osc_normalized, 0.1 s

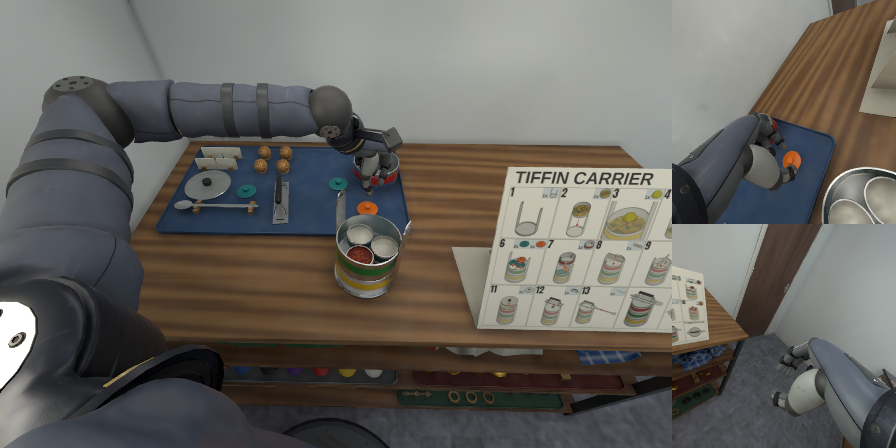R 208 -550 323, 35 -1 -94, 80 -52 30, 26, tips 15 26 124, 24 67 125, 6 67 125, -10 40 66, -21 39 59. L 565 199 136, -2 -11 -99, -99 17 0, 14, tips 15 -27 125, 15 -68 126, 6 -44 74, -10 -40 66, -22 -39 59. Head 30 49. Camera 118 39 543, 57 33 -75, 50 -87 0

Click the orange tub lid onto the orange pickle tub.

[0.000, 0.000, 0.000, 0.000, 0.000, 0.000, 0.46, 0.000, 0.000, 0.000, 0.000, 0.000, 0.000, 0.000, 0.000, 0.000, 0.000, 0.000, 0.000, 0.000, 0.000, 0.000, 0.060, 0.038, -0.084, 0.039, -0.002, -0.084, 0.71, 0.000, 0.000, 0.000, 0.000, 0.000, 0.000, 0.000, 0.000, 0.000, 0.000, 0.000, 0.000, 0.000, 0.000, 0.000, 0.000, 0.000]
